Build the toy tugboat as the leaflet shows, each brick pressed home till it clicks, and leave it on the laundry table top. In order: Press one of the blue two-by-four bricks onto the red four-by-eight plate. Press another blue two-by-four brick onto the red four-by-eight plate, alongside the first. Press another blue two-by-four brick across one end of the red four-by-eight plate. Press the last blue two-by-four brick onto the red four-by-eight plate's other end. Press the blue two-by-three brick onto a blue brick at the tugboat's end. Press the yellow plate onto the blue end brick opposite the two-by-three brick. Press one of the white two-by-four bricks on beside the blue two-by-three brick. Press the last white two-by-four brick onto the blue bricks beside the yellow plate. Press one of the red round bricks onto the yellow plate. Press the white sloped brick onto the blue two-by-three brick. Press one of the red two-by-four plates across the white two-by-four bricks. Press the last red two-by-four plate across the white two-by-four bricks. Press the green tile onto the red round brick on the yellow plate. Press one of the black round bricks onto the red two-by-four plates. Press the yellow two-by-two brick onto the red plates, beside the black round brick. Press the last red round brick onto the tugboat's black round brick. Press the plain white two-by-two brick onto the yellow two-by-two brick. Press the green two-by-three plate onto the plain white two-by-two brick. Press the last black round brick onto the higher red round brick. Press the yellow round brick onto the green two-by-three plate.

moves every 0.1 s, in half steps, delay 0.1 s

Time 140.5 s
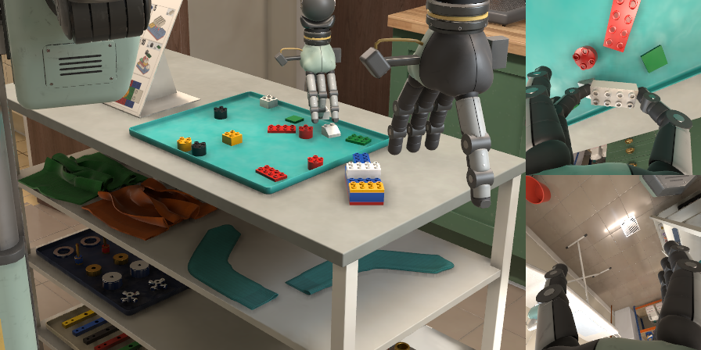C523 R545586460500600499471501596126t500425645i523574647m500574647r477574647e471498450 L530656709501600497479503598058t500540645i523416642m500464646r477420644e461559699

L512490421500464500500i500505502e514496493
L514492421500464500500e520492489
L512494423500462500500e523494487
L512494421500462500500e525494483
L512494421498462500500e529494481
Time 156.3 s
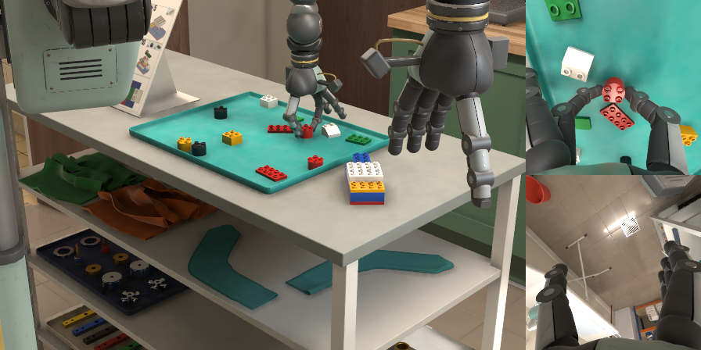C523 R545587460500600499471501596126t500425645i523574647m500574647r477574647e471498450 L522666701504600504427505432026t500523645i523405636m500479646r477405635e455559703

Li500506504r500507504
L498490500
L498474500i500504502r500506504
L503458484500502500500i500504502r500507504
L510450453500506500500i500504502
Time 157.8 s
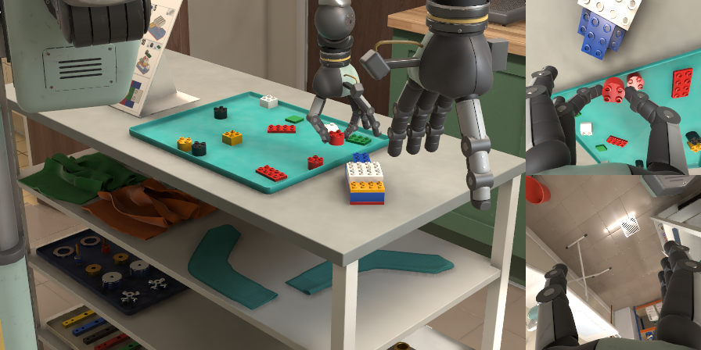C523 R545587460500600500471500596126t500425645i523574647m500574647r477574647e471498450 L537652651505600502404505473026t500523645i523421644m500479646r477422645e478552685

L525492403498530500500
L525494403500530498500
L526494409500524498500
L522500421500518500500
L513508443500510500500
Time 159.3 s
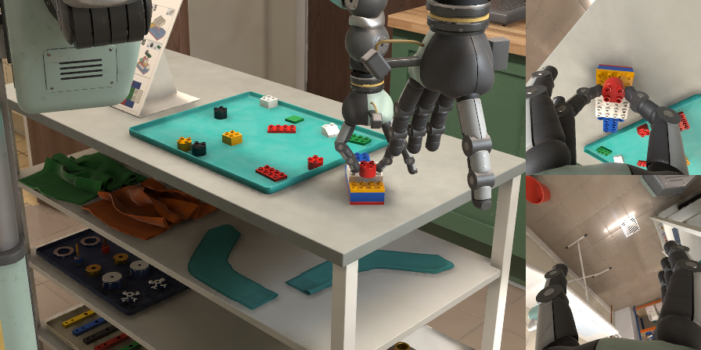C523 R545587459500600500471501596126t500425645i523574647m500574647r477574647e471498450 L546654618505600500400505501026t500523645i523421644m500479646r477422645e492555664

hold
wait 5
L498500502502500500500
L498502502502498500500
L498506502
L496510502
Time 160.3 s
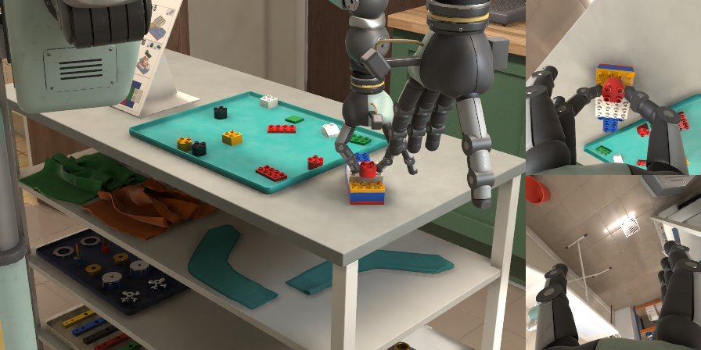C523 R545587459500600500471501596126t500425645i523574647m500574647r477574647e471498450 L547654618505600501400505500026t500523645i523421644m500479646r477422645e493555663

L496512500e506502492
L496510500
L496506502
L498504502
L498506504
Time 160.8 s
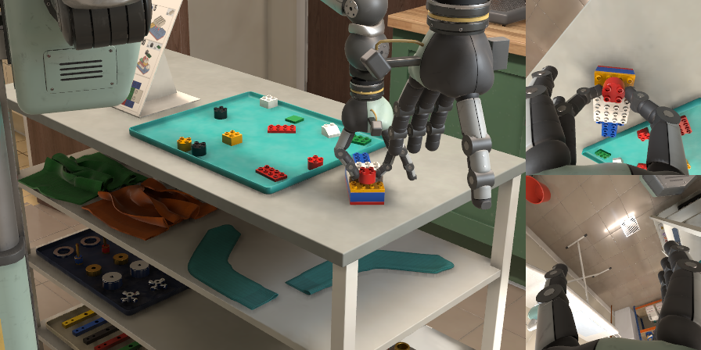C523 R545587459500600500471501596126t500425645i523574647m500574647r477574647e471498450 L547657618505600501400505500026t500523645i523421644m500479646r477422645e493556663

L498508502
L496508502
L496506500
hold
hold
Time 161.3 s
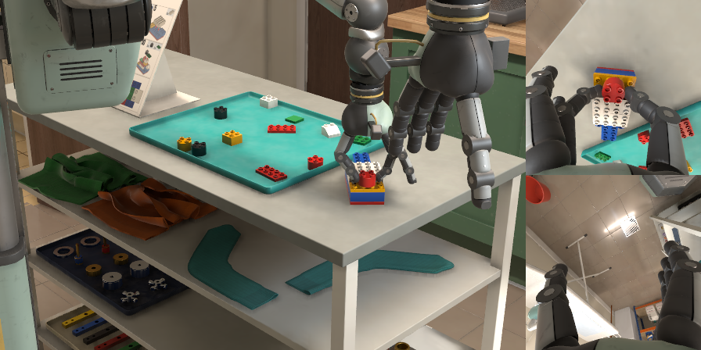C523 R545587459500600500471501596126t500425645i523574647m500574647r477574647e471498450 L547659618505600501400505500026t500523645i523421645m500479646r477422645e493557663

L498502502t500490497i500501501m500516495
Lt500497499i500501500m500505499
Lt500501500i500500499m500499500
Li500499500
Lt500501500i500499500m500499500
Lt500501500
Lt500503500m500497500
Lt500507500i500492496m500494500r500492496
Lt500507500i500486492r500486492
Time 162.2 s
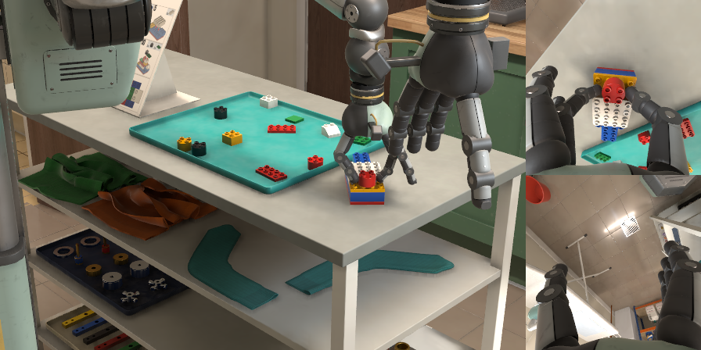C523 R545587459500600500471501596126t500425645i523574647m500574647r477574647e471498450 L547659618505600501400505500034t500527645i523420644m500475647r477420644e493557662

Lt500504500i500486492r500486492
Lt500501500i500487491r500487491
L496492500i500489492r500490492
L496482502500500502500r500491494
L498470502500500504500i500495496
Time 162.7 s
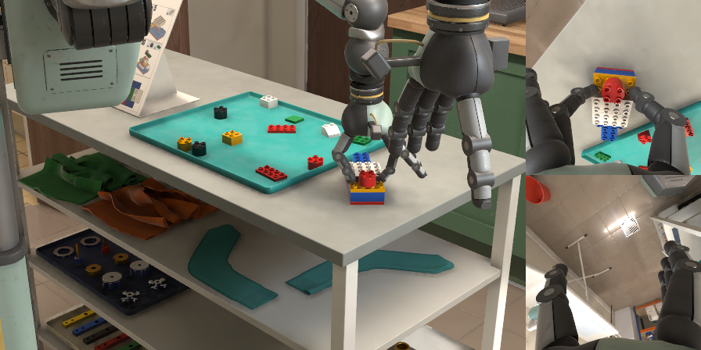C523 R545587459500600500471501596126t500425645i523574647m500574647r477574647e471498450 L546658618505600501400505500042t500531645i523399631m500471647r477401632e493556663

L500464500498502506500
L500468502498502506500r500498499
L498476502
L496486502500500502500
L498494502500500502500
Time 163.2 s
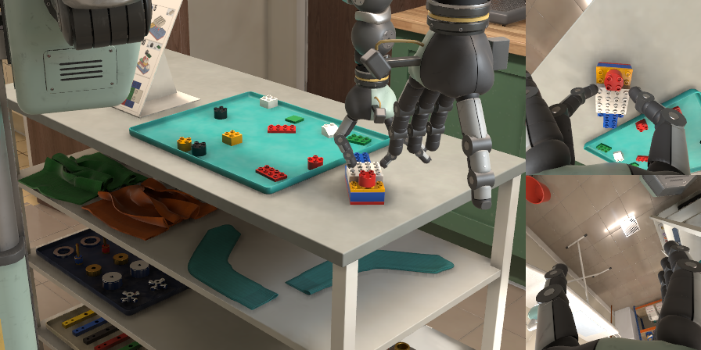C523 R545587459500600500471501596126t500425645i523574647m500574647r477574647e471498450 L547651618501600500400501501042t500531645i523398630m500471647r477398630e493553662

hold
hold
Lt500491500i500499498m500509500r500497497
Lt500482501m500509502
Lt500482500i500498498m500509501
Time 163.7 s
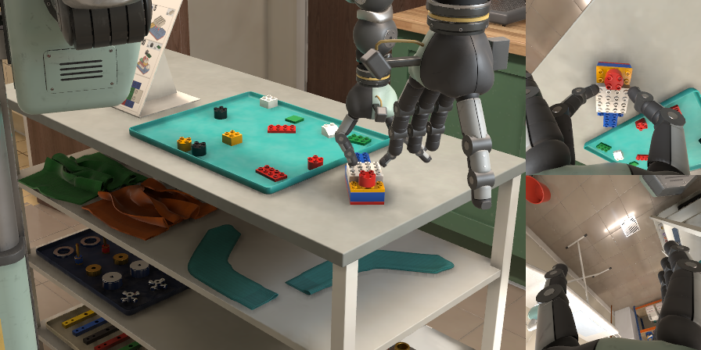C523 R545587459500600500471501596126t500425645i523574647m500574647r477574647e471498450 L547651618500600500400500501030t500524645i523399631m500477647r477398630e494552661

Li500495496m500511500r500497497
Lm500511498
Li500498498m500509499
hold
Lm500502500
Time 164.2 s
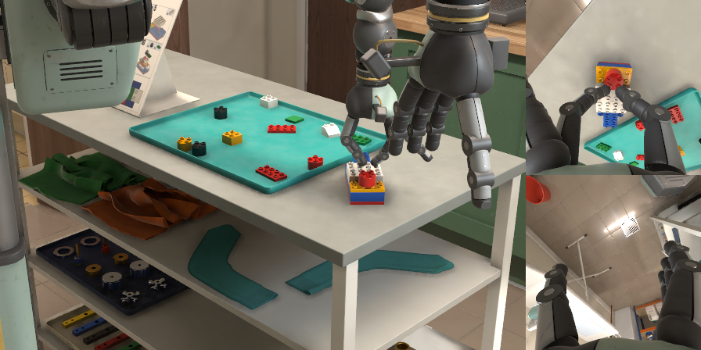C523 R545587459500600500471501596126t500425645i523574647m500574647r477574647e471498450 L547651618500600500400500501004t500512645i523396628m500490647r477398630e494553661

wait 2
L496506500
L496514500
L498516500
L498514500
L496516500
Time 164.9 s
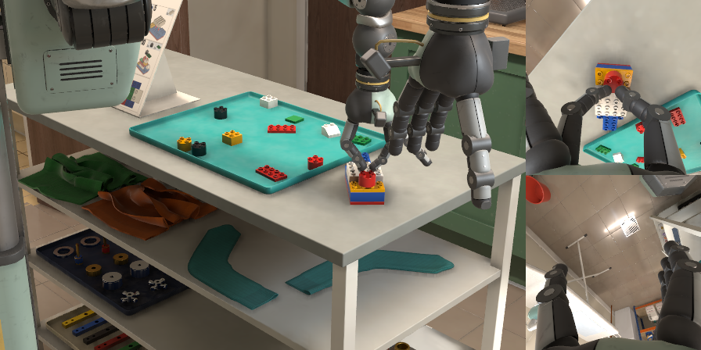C523 R545587459500600500471501596126t500425645i523574647m500574647r477574647e471498450 L547654618500600500400500501004t500512645i523396628m500490647r477398630e494554661

L496524502
L494528502
L494530502t500498500m500496504
L494530502t500496499m500495504
L492526502t500493498
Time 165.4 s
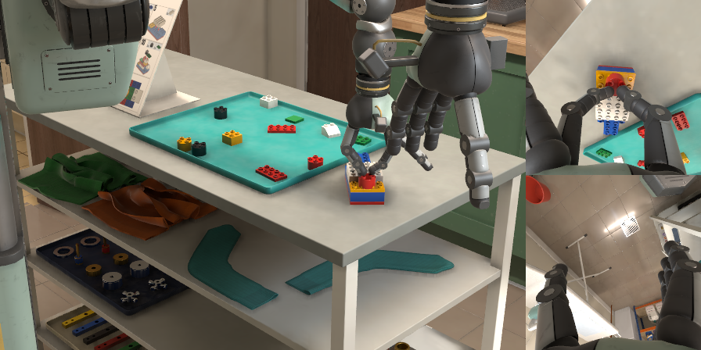C523 R545586459501600500471501596126t500425645i523574647m500574647r477574647e471498450 L547655618501600500400501501002t500514646i523396628m500494644r477398630e494556660

L490512502t500491497m500494504
L488496503t500490497e500490502
L490482502t500489497m500495504
L492472502t500501500m500499502
L494470500m500501500
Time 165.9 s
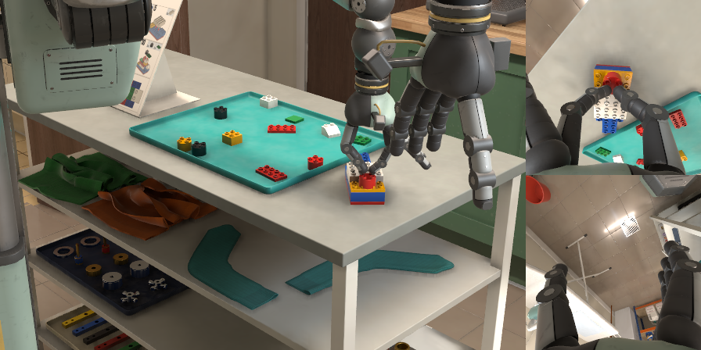C523 R546587460500600499471501596126t500425645i523574647m500574647r477574647e471498450 L546653618500600500400500501000t500505643i523396628m500488648r477398630e493553662

L496476500m500502499e502480496
Le504482494
hold
hold
L496500502
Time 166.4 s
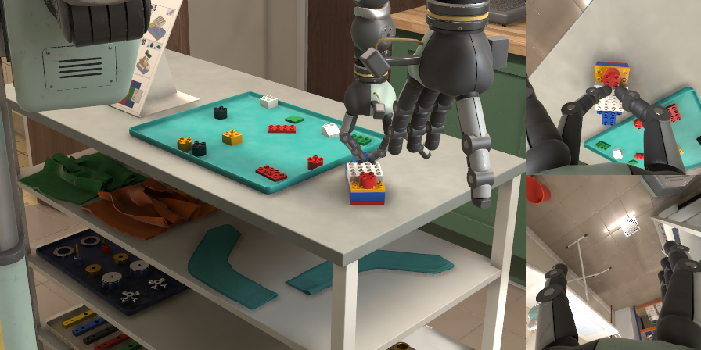C523 R545587459500600500471501596126t500425645i523574647m500574647r477574647e471498450 L546650618500600500400500501003t500511645i523396628m500490647r477398630e493550661

hold
hold
hold
L496498502
hold
hold
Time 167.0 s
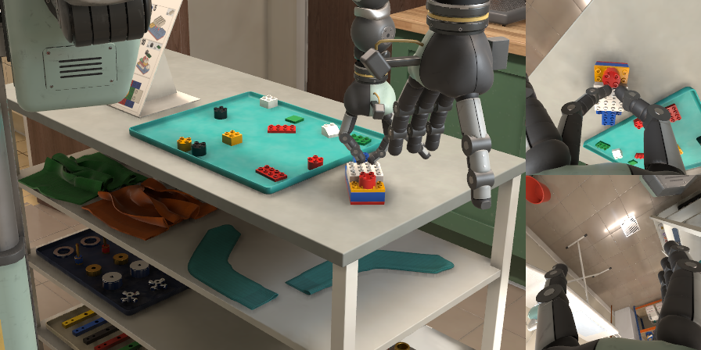C523 R545587459500600500471501596126t500425645i523574647m500574647r477574647e471498450 L546649618500600500400500501003t500511645i523396628m500490647r477398630e493550662

hold
L495492514t500503500i500501501m500497500r500498498
L493490530500498500500t500507500m500493500
L491494557500494500500t500510500m500490500
L488500579500490498500t500512500m500489500
L486506593500486498500t500512500m500488500
